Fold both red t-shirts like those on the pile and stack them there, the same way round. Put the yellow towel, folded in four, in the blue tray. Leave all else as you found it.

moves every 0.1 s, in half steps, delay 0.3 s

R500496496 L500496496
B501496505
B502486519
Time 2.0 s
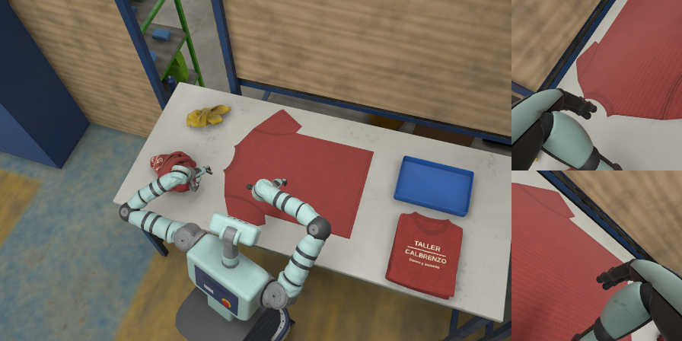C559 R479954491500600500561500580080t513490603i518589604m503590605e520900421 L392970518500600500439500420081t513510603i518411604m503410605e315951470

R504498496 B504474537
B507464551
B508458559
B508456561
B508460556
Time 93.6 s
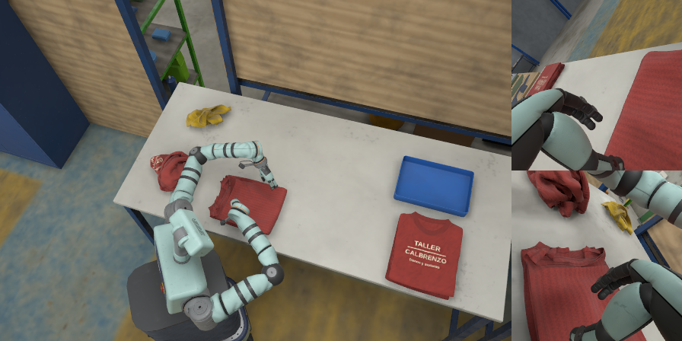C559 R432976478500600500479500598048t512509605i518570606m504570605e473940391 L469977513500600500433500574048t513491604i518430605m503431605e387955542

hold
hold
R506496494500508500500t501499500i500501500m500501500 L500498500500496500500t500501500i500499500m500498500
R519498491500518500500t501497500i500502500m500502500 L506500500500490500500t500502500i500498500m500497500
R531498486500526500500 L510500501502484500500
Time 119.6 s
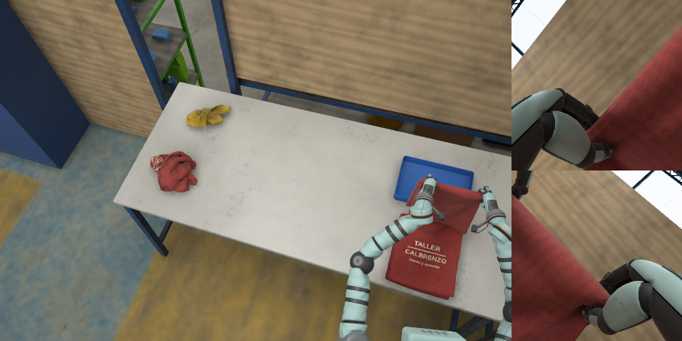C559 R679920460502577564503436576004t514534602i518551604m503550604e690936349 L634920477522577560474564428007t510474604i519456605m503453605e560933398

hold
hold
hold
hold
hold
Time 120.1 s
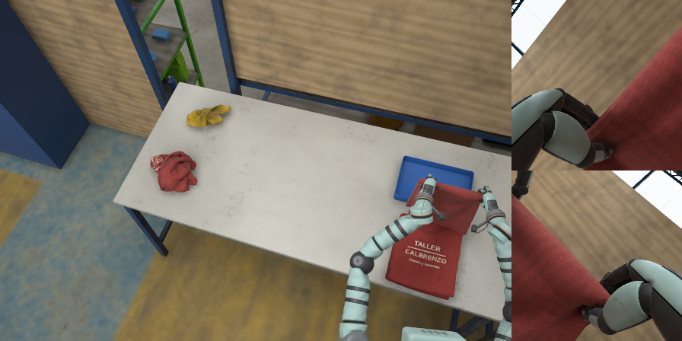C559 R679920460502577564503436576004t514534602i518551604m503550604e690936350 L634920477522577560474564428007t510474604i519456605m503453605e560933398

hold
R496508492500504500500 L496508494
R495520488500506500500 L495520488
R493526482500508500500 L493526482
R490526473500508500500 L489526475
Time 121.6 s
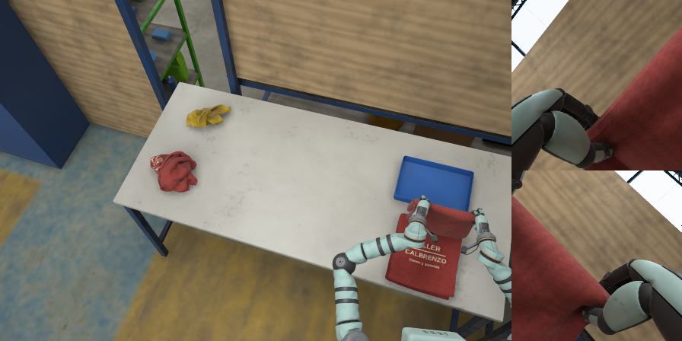C559 R672934441506577564508436577004t514534602i518551604m503550604e705950340 L626934458522577560474564428007t510474604i519456605m503453605e542944401

R488528465498500502500 L486526465496500502500
R488528465496500502500 L488528465
R488528467 L488530467
R488530467496500500500 L488530467496500502500
R488532467 L488532469e488512499
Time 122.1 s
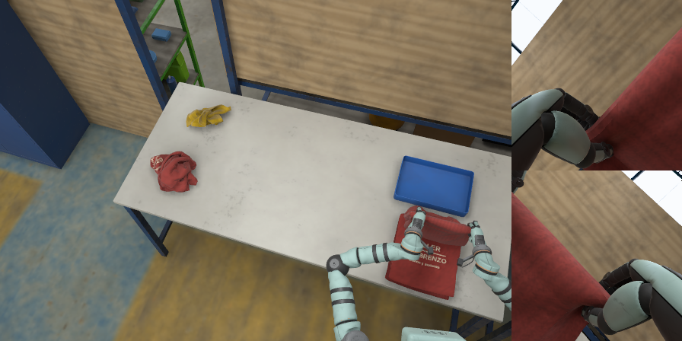C559 R669942433506578562508438578004t514534602i518551604m503550604e708955337 L623942449521578558473562426007t510474604i519456605m503453605e538947401

R488532469498500500500 L490532469e488512499
R490532471496500502500 L490532469496498500500
R490530471e509512486 L488530471496498502500
R488532469496500500500 L488532471
R488534469 L490534471498500502500
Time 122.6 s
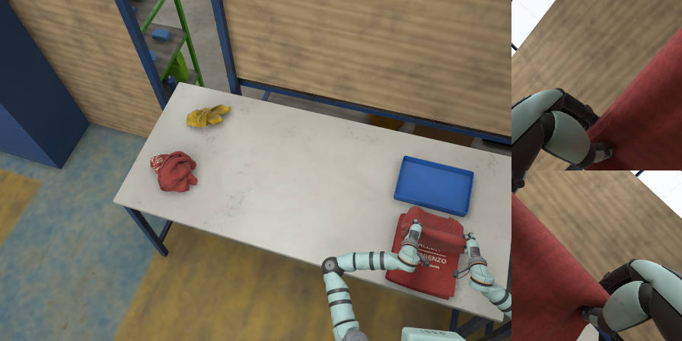C559 R666952424506580560508440579004t514534602i518551604m503550604e711961333 L620952441520580557473560425007t510474604i519456605m503453605e533952400

R490534471496500500500 L490536471496500502500
R490534473 L490534473
R490534473 L490534473496500500500
R490534473496500502500 L490534473496500500500
R490536473 L492534473496500502500
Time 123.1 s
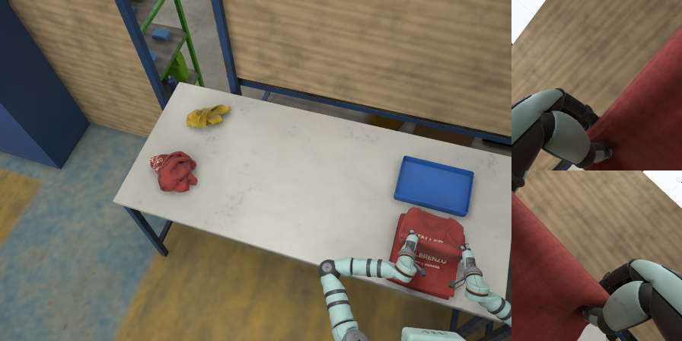C559 R663963416506582557508442581004t514534602i518551604m503550604e713967329 L617963433519582555472558423007t510474604i519456605m503453605e529959399

R490536473496498500500 L492536473
R492536473496500500500 L492536473496500502500e492516494
R492536473496500500500 L490536473e490514493
R490534473496500500500 L490536473496500502500
R489536475496500500500 L491536475496500502500
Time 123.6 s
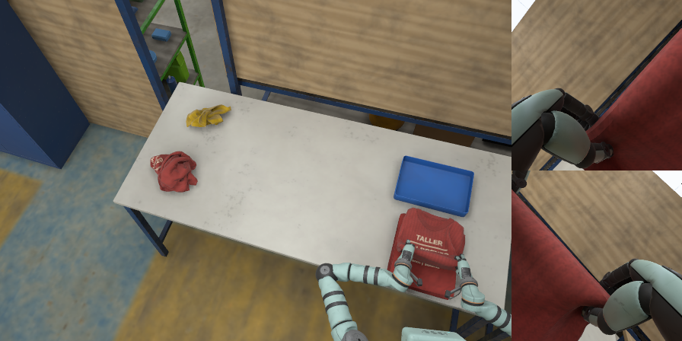C559 R660974409506584555509445583004t514534602i518551604m503550604e714973325 L614974426519584552472555421006t510474604i519456605m503453605e527964397

R489536477496500502500 L491536477496500502500
R489536475494500502500 L489536475494500502500
R490534473492500500500 L490534473492500504500
R489534475492500500500e500512492 L490532473492500504500
R493526480494500502500 L493526480494500502500
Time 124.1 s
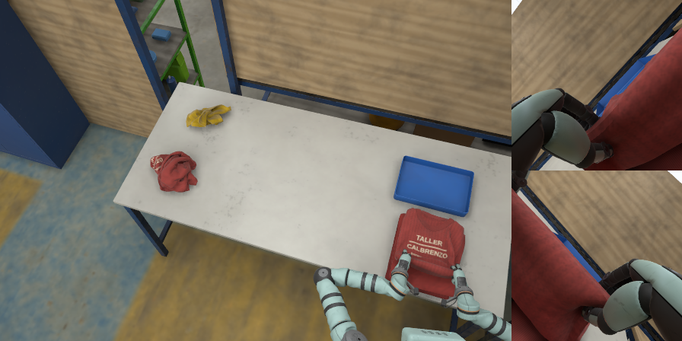C559 R658984403505585552509448585004t514534602i518551604m503550604e714979322 L612984420518585549471552420006t510474604i519456605m503453605e525969396

R495516486494500502500 L495518488
R496506492 L496506492498500502500
R498500496 L498500496
hold
Lt504481494
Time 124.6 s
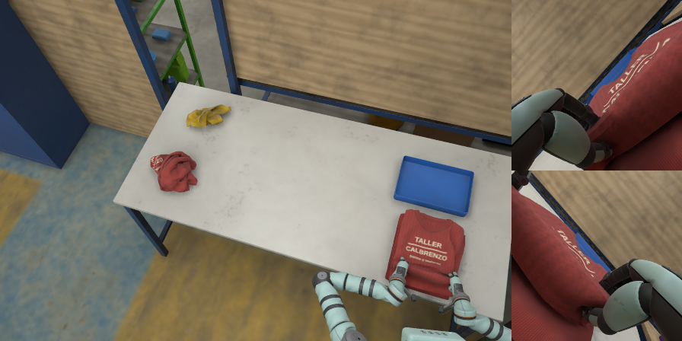C559 R656991398505588546509453588004t514534602i518551604m503550604e713983319 L610991415516588544470547417007t510474604i519456605m503453605e524975394

hold
Li498510496
R500496500
Lm501507498
R500498500
hold
Li500511496m500507497
hold
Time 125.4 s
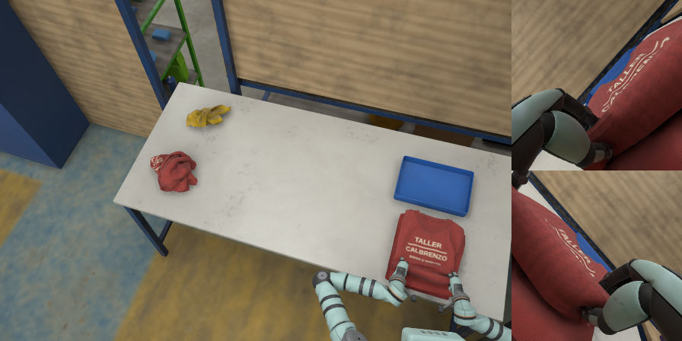C559 R656991398505589546509453588004t514534602i518551604m503550604e713983319 L610991415516588544469547417006t510474605i517456605m504454606e524975394

hold
Lt504480494m501507497
hold
Lt504479493
Lm500508497
hold
hold
Li497511495
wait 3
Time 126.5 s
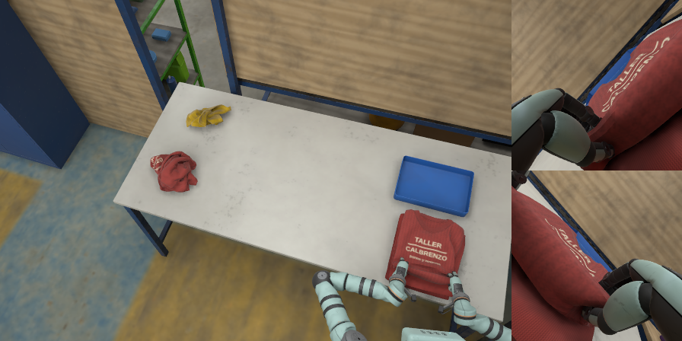C559 R656991398505589546509453588004t514534602i518551604m503550604e713983319 L610991415516588544470547417006t510475605i519457605m503455606e524974394

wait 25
R498500494 L496502494
R497502488498500500500 L495504488498498500500e498500500
R495504486 L495504486496498500500
R493504486498500500500 L495506486496500502500
R495504486496500500500 L495508486
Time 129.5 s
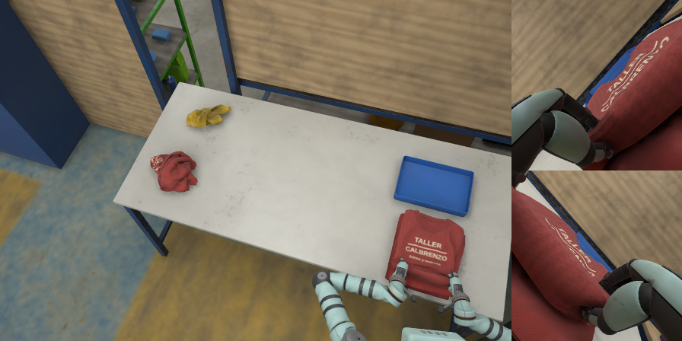C559 R656992397505589546509454588004t514534602i518551604m503550604e713983319 L609992414516589544470546417006t510475605i516457605m503454606e524975394

R495502488 L495506486496500502500
R496500492
hold
hold
hold
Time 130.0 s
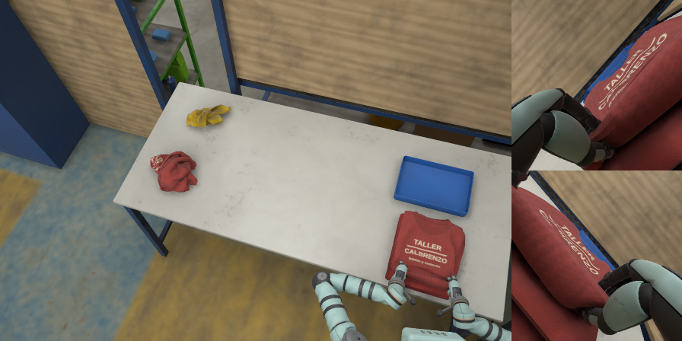C559 R654993395505590544509456589004t514534603i518552604m503550603e713984318 L608993411515590542469544416007t510475605i516457605m503453606e524975394

R498498498
Rt500505498i500495498m501501500 Lt503484495i501505498m501504497
Rt499491501i500505500m500510501 Lt502499499i502490501m500492500
Rt499480502i500514501m500516502 Lt502512499i501481500m500486499
Rt499478502i500515501m500516502 Lt502515499i501477499m500482499
Rt499482501i500514501m500510501 L500500498t501516499i500479498m500482498
Rt499485500i500506500 Li500487499m500488499
Rt499487500i500501500 Lt500508500i500497500m500496500
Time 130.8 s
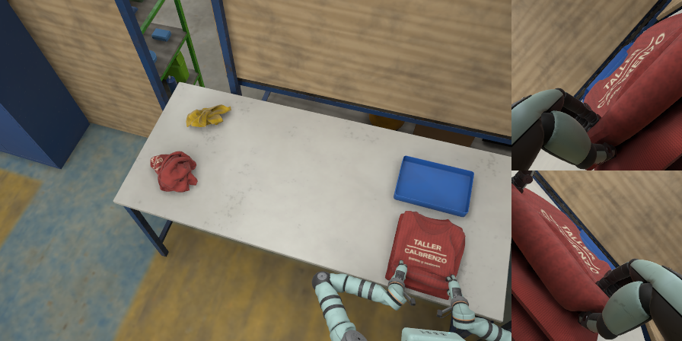C559 R654994394505590544509456589023t513524604i518560605m503560605e713984318 L608993411514590541469544415022t512479605i518445606m503444606e524976393

Rt499488500 Lt500507500m500501501
Rt499488500 Li500503501
hold
Rt499489500 Lm500501500
Rt499489500 Lt500505501
hold
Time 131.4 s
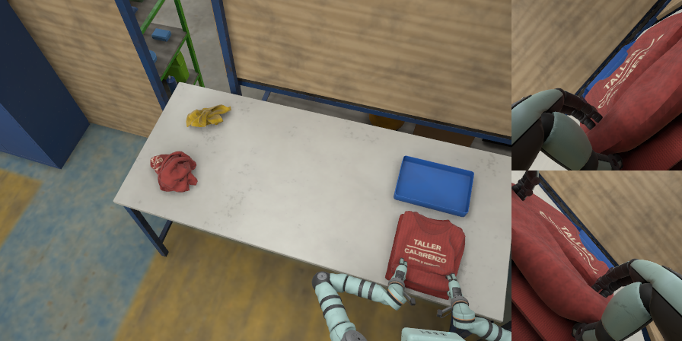C559 R654993394505590544509456589042t513513604i518568605m503567606e713984318 L608993411514590541469543415045t513489604i518432605m503432605e524976393

Rt499489501
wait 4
R502502502494502502500t499489499 L502498502496500502500
R502502504488504501500 L502498504490500503500
R502500504482508503500t499489499 L502496504484500505500t499504500
R500500504478510503500 L502496504478500507500t499503500
R500498504476510503500t500501500i500497500m500498500 L502494502477500509500t499502500
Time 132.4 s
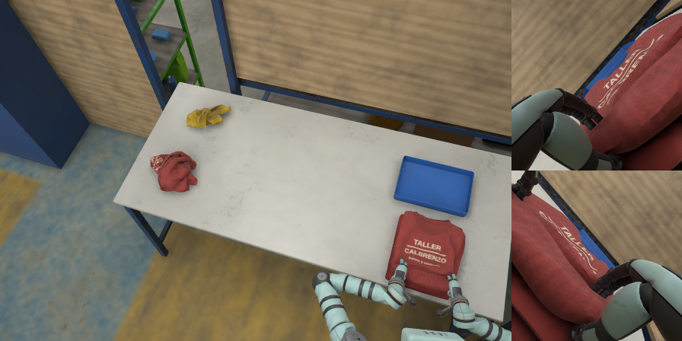C559 R655993395504591541511459591044t513510605i518568605m503567606e712983320 L608993411514591539469541414046t513490605i518432605m503432605e524975394

R498498500474510502500t501512499i500493499m500496499 L500494500477500509500t500495500i500503500m500502500
R494500492476506505500t501520498i500489498m500494498 L498498492475500509500t501487499i500508499m500504499
R493500482478502505500t501519498i500490499m500494499 L495502482477500509500t501481498i500511499m500506499
R491496475484500503500t500510499m500495500 L491496475484500505500t501485498i500509499m500506499
R492490471490500501500t500502500m500496500 L490490471492500504500t500493499i500506499m500506500
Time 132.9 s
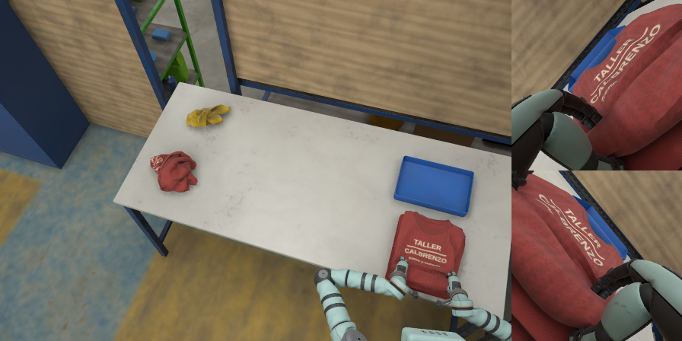C559 R655994395504598521519479596044t513508604i518565605m503566605e709980327 L609993412507598521467522408047t512493605i518433605m503432605e526971396

R490488469494500502500m500496501 L490488469494500502500t500499500m500505500
R488490469494500502500t500498501m500497500 L490488469496500502500t500502500i500502500
R488492469t500498500i500499500 L490492469496500502500
R490494469496500500500t500498501 L490496469494500502500t500502501
R490496469494500500500m500499500 L490496469494500502500t500502501
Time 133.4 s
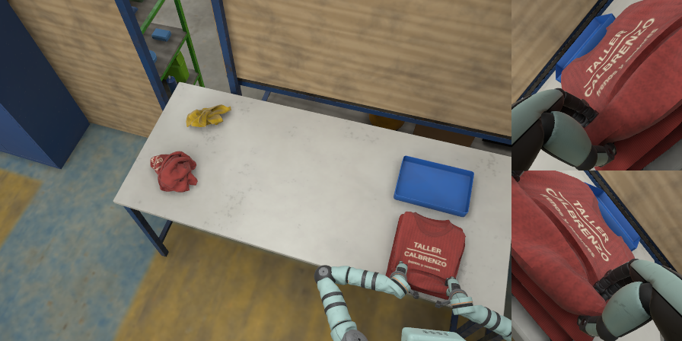C559 R652993389501600508520492598021t513524603i518557605m503558604e709976329 L606993405503600507466508406022t513476603i518443604m503440605e526966397

R490498469494500502500t500498500 L490498469496500502500t499506501i500494501m500497501
R488500471494500502500t500499500 L490502469496500502500t500510501i500489501m500491501
R490504471t500494501i500508501m500507501 L490504469496500504500i500489501
R491506477496500502500t500490501i500514501m500511501 L491504477496500502500t500507500i500493500
R495504484m500511500 L495504484m500497500
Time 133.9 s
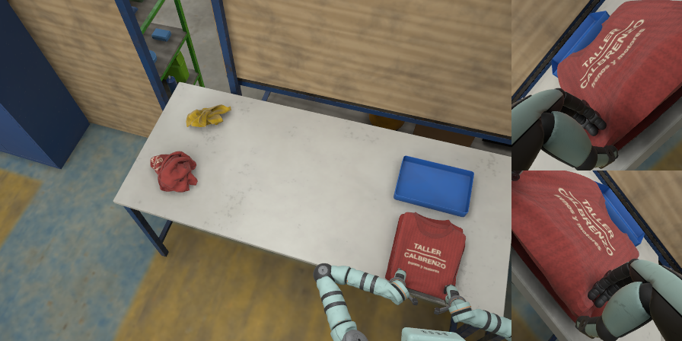C559 R650992381501600503520497598022t513522604i518556605m503556605e711971330 L603992397501600503466503406024t513479604i518443605m503441605e525962397

R497500490498500500500t500494500i500507500
R498498496 L498498496
Rm500501500
hold
hold
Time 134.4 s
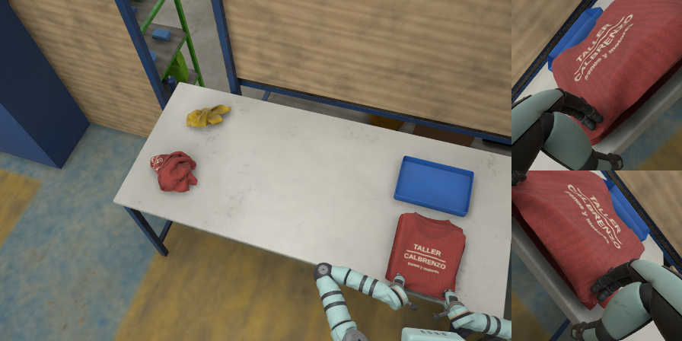C559 R648994375500600500520500598043t513512605i518569606m503567605e711970330 L602994392500600501466501406044t513489604i518432605m503432605e525961398

Ri500500499
R500488496 L498488496
R504470492500504500500 L494470494
R507448488500506500500i500499500 L488448495
R509430486500508500500 L484430499
R511420491500508500500i500499501e508426502 L486420503e486444497
R514418497500506500500e506436498 L487418511e486452493
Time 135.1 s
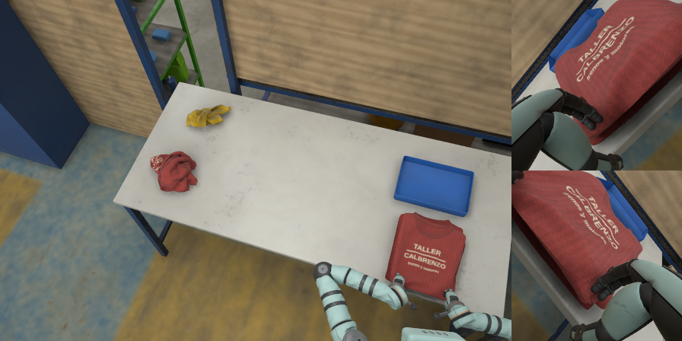C559 R648990375500600500522500597044t513511605i518569605m503568605e713962331 L601990392500600500466501406044t513489604i518432605m503432605e524954398

R520418505500506500500e506442492 L487418519e486456493
R523420513e505448490 L488420525500500502500e486462491
R527420520500504500500e502458492 L490422531e490468491
R531422526500506500500e498466494 L492422538500500500500e494474496
R534424532500506500500e496472500 L493424544e500480496
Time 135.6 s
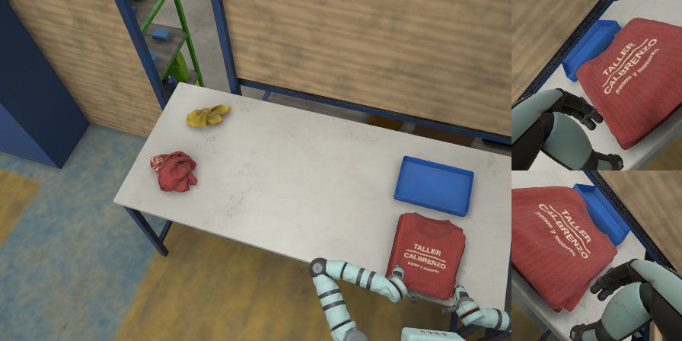C559 R652971374500600500528500596044t513511605i518568606m503568605e715946330 L597970395500600500466500406044t513489604i518432605m503432605e520942396

R538424540500504498500 L495426552e510480499
R534436540500504498500 L497434552e512490503
R526452532 L498450540
R517470519502502500500 L499468524
R508484506 L499486510
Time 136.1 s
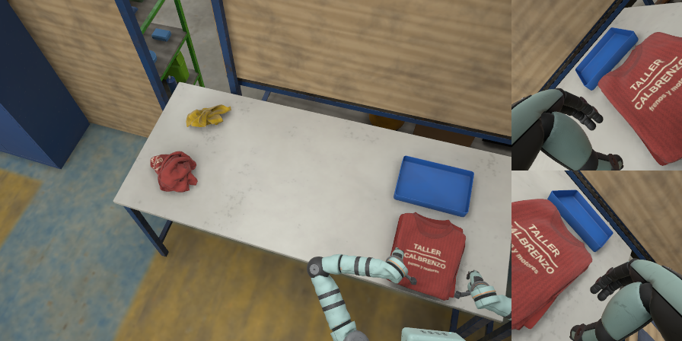C559 R662948384500600499533501595044t513511605i518568606m503568605e713934329 L595948408500600500466500406044t513489604i518432605m503432605e520933395

hold
R498498496
hold
B500501500
B500504500
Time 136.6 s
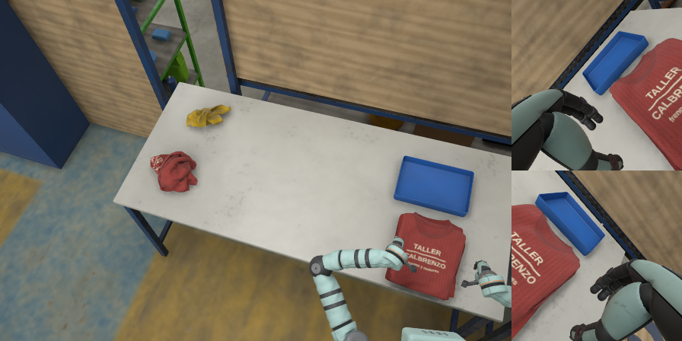C559 R665942388500600500534501594044t513511605i518568606m503568605e713933329 L595942413500600500466500406044t513489604i518432605m503432605e520932395

B501508500
B502513500
B502518500
B502523500
B503527501
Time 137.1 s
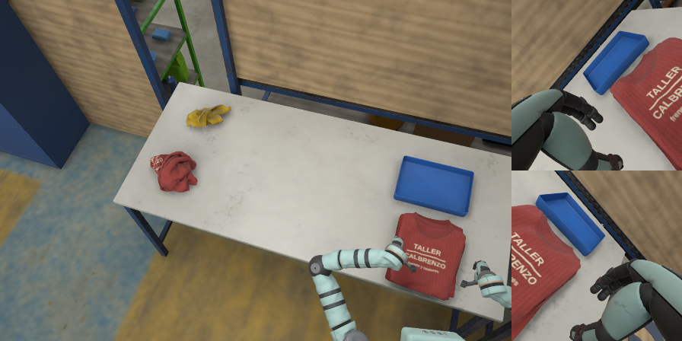C559 R664943389500600500534500594044t513511605i518568606m503568605e710933331 L593942414500600500466500406044t513489604i518432605m503432605e517932396

B503531501
B503536500
B504540500
B505543501
B505547501
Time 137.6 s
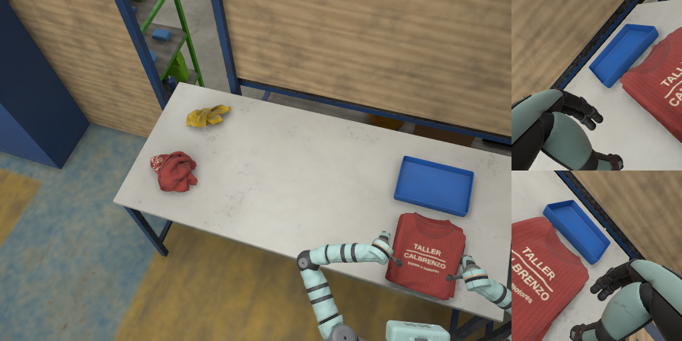C559 R652943395500600500534500594044t513511605i518568606m503568605e699933336 L581943420500600500466500406044t513489604i518432605m503432605e507932402

B505551501
B505554501
B506557501
B506560500
B506563500
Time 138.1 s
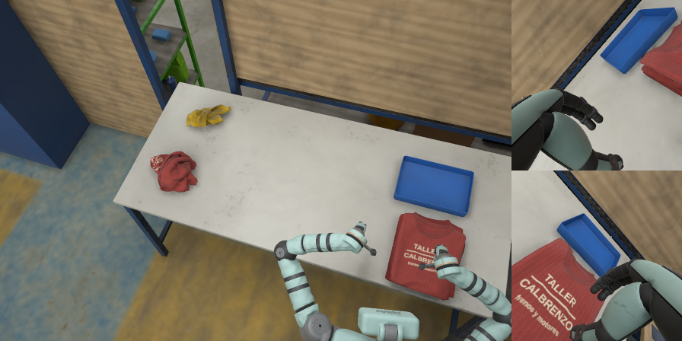C559 R626943408500600500533500594044t513511605i518568606m503568605e671933351 L556943433500600500467500406044t513489604i518432605m503432605e478932415

B507565501
B507567501
B507568501
B507569501
B507571501
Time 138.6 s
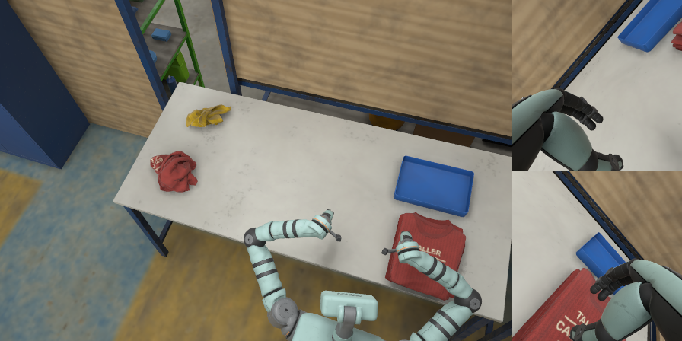C559 R598943421500600500533500594044t513511605i518568606m503568605e646933363 L528943446500600500467500406044t513489604i518432605m503432605e453932428

B507573501
B507573501
B508573501
B508573501
B507572501
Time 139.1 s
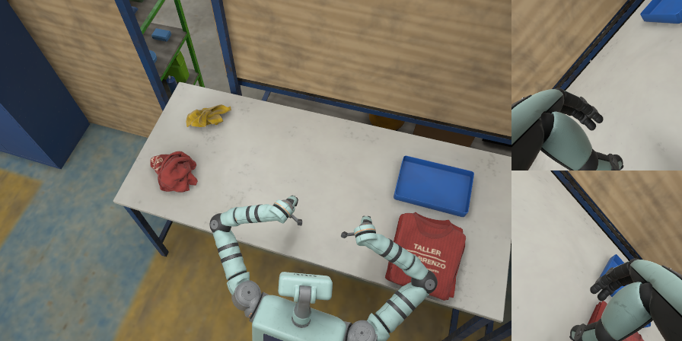C559 R562943439500600500533500594044t513511605i518568606m503568605e610933381 L492943464500600500467500406044t513489604i518432605m503432605e417932445

B507571501
B507571501
B507570501
B507568501
B507566501
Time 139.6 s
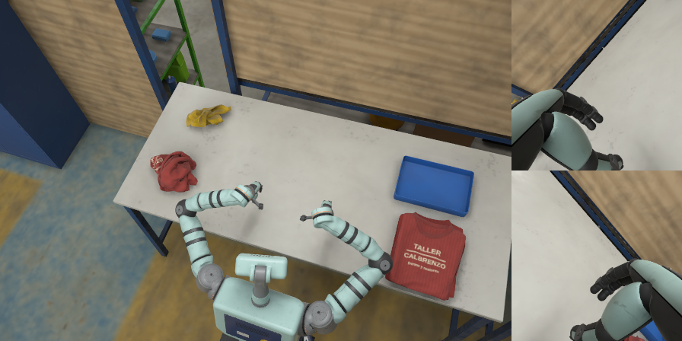C559 R522943459500600500532500595044t513511605i518568606m503568605e566933403 L451943484500600500467500405044t513489604i518432605m503432605e373932466

L502496496 B507565501
B506562501
B506559500
B506556500
B505553501
